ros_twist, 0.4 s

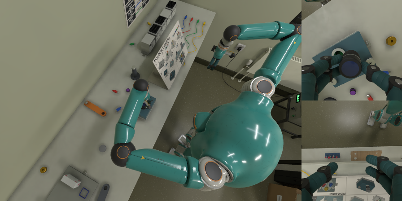R 300 -355 241, -1 0 -100, -25 97 1, 49, tips 0 -34 145, 12 33 147, -12 32 147. L 476 122 159, -1 1 -100, 33 94 0, 28, tips 0 22 144, 12 -24 146, -12 -22 146. Base. Camera 250 337 969, 24 -31 -92, -77 -64 2

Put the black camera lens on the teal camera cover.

right_twist: {linear: {x: 0.000, y: 0.000, z: 0.000}, angular: {x: 0.00, y: 0.00, z: 0.00}}
right_gripper: {position: 0.050}
right_thumb: {thumb_x: 0.000, thumb_y: 0.000, thumb_z: 0.000}
right_index: {index_x: 0.000, index_y: 0.000, index_z: 0.000}
right_middle: {middle_x: 0.000, middle_y: 0.000, middle_z: 0.000}
left_twist: {linear: {x: 0.020, y: -0.077, z: -0.010}, angular: {x: 0.00, y: 0.00, z: 0.43}}
left_gripper: {position: 0.013}
left_thumb: {thumb_x: 0.000, thumb_y: 0.000, thumb_z: 0.000}
left_index: {index_x: 0.000, index_y: 0.000, index_z: 0.000}
left_middle: {middle_x: 0.000, middle_y: 0.000, middle_z: 0.000}
cmd_vel: {linear: {x: 0.000, y: 0.000}, angular: {z: 0.000}}
